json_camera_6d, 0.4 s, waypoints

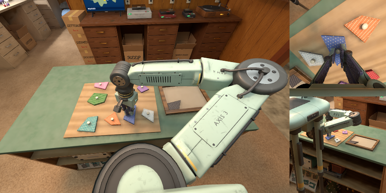R -77 78 573, 0 63 78, -91 -33 26, 13. Base. Head -5 51. Camera 541, 0 -63 -78
{"arm": {"position": [-0.077, 0.078, 0.573], "rotation": [-0.420, 0.705, -0.571, -0.907, -0.327, 0.265], "gripper": 0.013}, "base": [0.000, 0.000, 0.000], "head": [-0.088, 0.889]}

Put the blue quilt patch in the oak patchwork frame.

{"arm": {"position": [-0.077, 0.063, 0.554], "rotation": [-0.420, 0.705, -0.572, -0.908, -0.325, 0.266], "gripper": 0.012}, "base": [0.000, 0.000, 0.000], "head": [-0.088, 0.888]}
